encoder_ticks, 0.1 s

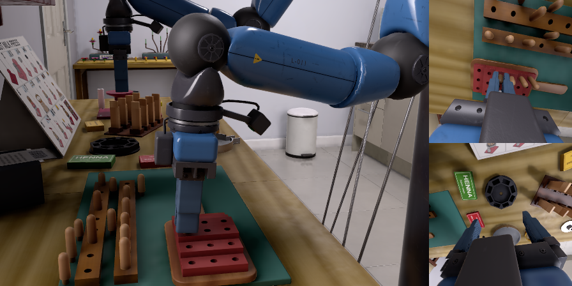R joints 5 27 87 0 -114 -5, 583 -260 165, 0 0 -100, 0 -100 0, 94. L joints 14 10 94 1 -99 -15, 502 313 63, 8 0 -100, -2 -100 0, 11. Torso joints 716. Base. Camera 569 869 316, -18 -95 -26, -98 18 0
2107,2358,3034,2048,752,1989,94,2202,2156,3117,2063,924,1882,11,716,0,0,2048

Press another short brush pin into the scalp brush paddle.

2107,2357,3036,2048,751,1989,94,2203,2156,3122,2062,920,1882,0,716,0,0,2048
